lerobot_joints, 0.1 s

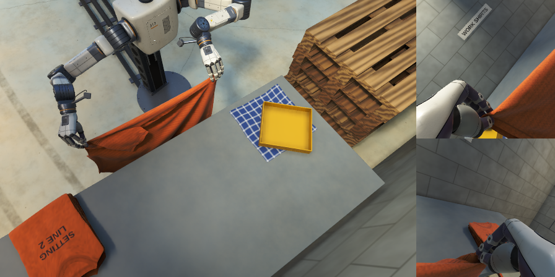R joints 139 114 -104 109 54 -67 43, 422 -666 1022, 50 -9 -86, 60 -69 42, 0, tips 15 44 124, 24 49 125, 4 51 128, -13 47 122, -27 49 110. L joints 98 20 -76 108 41 -75 56, 583 -65 1071, 52 -9 -85, -72 48 -50, 0, tips 15 -39 125, 21 -54 126, 4 -52 126, -13 -47 121, -28 -49 110. Torso joints 553. Base. Camera 1061 -595 2006, -28 30 -91, 70 71 2
{"right_j1.pos": 139.2, "right_j2.pos": 114.0, "right_j3.pos": -104.3, "right_j4.pos": 109.2, "right_j5.pos": 54.1, "right_j6.pos": -66.9, "right_j7.pos": 42.9, "right_grip.pos": 0, "right_thumb_x.pos": 15.5, "right_thumb_y.pos": 44.5, "right_thumb_z.pos": 123.9, "right_index_x.pos": 23.7, "right_index_y.pos": 48.8, "right_index_z.pos": 125.2, "right_middle_x.pos": 3.8, "right_middle_y.pos": 50.6, "right_middle_z.pos": 127.6, "right_ring_x.pos": -12.8, "right_ring_y.pos": 47.1, "right_ring_z.pos": 122.0, "right_little_x.pos": -27.1, "right_little_y.pos": 48.9, "right_little_z.pos": 109.6, "left_j1.pos": 98.5, "left_j2.pos": 20.5, "left_j3.pos": -75.7, "left_j4.pos": 107.6, "left_j5.pos": 41.2, "left_j6.pos": -74.6, "left_j7.pos": 56.4, "left_grip.pos": 0, "left_thumb_x.pos": 15.3, "left_thumb_y.pos": -39.2, "left_thumb_z.pos": 124.6, "left_index_x.pos": 21.5, "left_index_y.pos": -54.2, "left_index_z.pos": 126.0, "left_middle_x.pos": 3.8, "left_middle_y.pos": -52.3, "left_middle_z.pos": 125.5, "left_ring_x.pos": -12.5, "left_ring_y.pos": -46.7, "left_ring_z.pos": 121.4, "left_little_x.pos": -28.1, "left_little_y.pos": -49.3, "left_little_z.pos": 109.6, "t1.pos": 553.5, "forward.pos": 0.0, "left.pos": 0.0, "turn_left.pos": 0.0}

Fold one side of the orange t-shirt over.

{"right_j1.pos": 139.1, "right_j2.pos": 114.0, "right_j3.pos": -104.3, "right_j4.pos": 109.0, "right_j5.pos": 54.2, "right_j6.pos": -66.9, "right_j7.pos": 42.8, "right_grip.pos": 0, "right_thumb_x.pos": 17.3, "right_thumb_y.pos": 59.5, "right_thumb_z.pos": 117.6, "right_index_x.pos": 20.2, "right_index_y.pos": 37.8, "right_index_z.pos": 120.9, "right_middle_x.pos": 4.7, "right_middle_y.pos": 41.0, "right_middle_z.pos": 122.5, "right_ring_x.pos": -12.7, "right_ring_y.pos": 47.0, "right_ring_z.pos": 121.9, "right_little_x.pos": -27.5, "right_little_y.pos": 49.2, "right_little_z.pos": 109.6, "left_j1.pos": 98.5, "left_j2.pos": 20.5, "left_j3.pos": -75.7, "left_j4.pos": 107.7, "left_j5.pos": 41.2, "left_j6.pos": -74.7, "left_j7.pos": 56.4, "left_grip.pos": 0, "left_thumb_x.pos": 17.0, "left_thumb_y.pos": -58.4, "left_thumb_z.pos": 117.1, "left_index_x.pos": 20.3, "left_index_y.pos": -43.0, "left_index_z.pos": 121.7, "left_middle_x.pos": 3.9, "left_middle_y.pos": -46.8, "left_middle_z.pos": 122.5, "left_ring_x.pos": -12.5, "left_ring_y.pos": -47.1, "left_ring_z.pos": 121.1, "left_little_x.pos": -27.9, "left_little_y.pos": -50.0, "left_little_z.pos": 109.6, "t1.pos": 553.5, "forward.pos": 0.0, "left.pos": 0.0, "turn_left.pos": 0.0}
